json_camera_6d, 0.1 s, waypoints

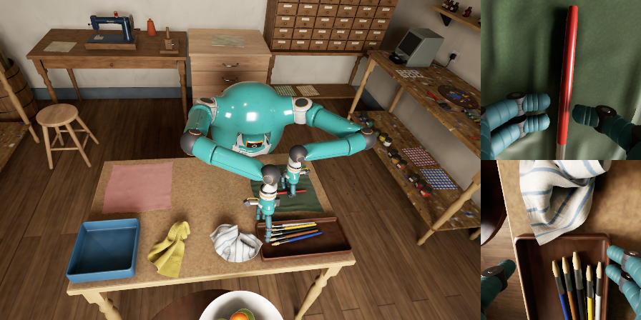R 90 252 1066, -4 86 50, -14 -50 85, 101, tips 0 -59 145, 12 58 146, -12 58 146. L 215 143 1305, -8 72 69, 19 69 -70, 21, tips 0 20 130, 12 -18 130, -12 -18 131. Base. Camera 1000, 7 -72 -69
{"right": {"position": [0.090, 0.252, 1.066], "rotation": [-0.990, 0.035, -0.138, -0.137, -0.502, 0.854], "gripper": 0.101, "thumb": [0.000, -0.059, 0.145], "index": [0.012, 0.058, 0.146], "middle": [-0.012, 0.058, 0.146]}, "left": {"position": [0.215, 0.143, 1.305], "rotation": [0.979, -0.074, 0.191, 0.189, 0.687, -0.702], "gripper": 0.021, "thumb": [0.000, 0.020, 0.130], "index": [0.012, -0.018, 0.130], "middle": [-0.012, -0.018, 0.131]}, "base": [0.000, 0.000, 0.000]}

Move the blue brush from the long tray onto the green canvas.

{"right": {"position": [0.090, 0.252, 1.066], "rotation": [-0.990, 0.036, -0.138, -0.137, -0.494, 0.858], "gripper": 0.100, "thumb": [0.000, -0.059, 0.145], "index": [0.012, 0.057, 0.147], "middle": [-0.012, 0.057, 0.147]}, "left": {"position": [0.215, 0.138, 1.301], "rotation": [0.979, -0.074, 0.190, 0.188, 0.688, -0.701], "gripper": 0.020, "thumb": [0.000, 0.020, 0.130], "index": [0.012, -0.018, 0.130], "middle": [-0.012, -0.018, 0.131]}, "base": [0.000, 0.000, 0.000]}
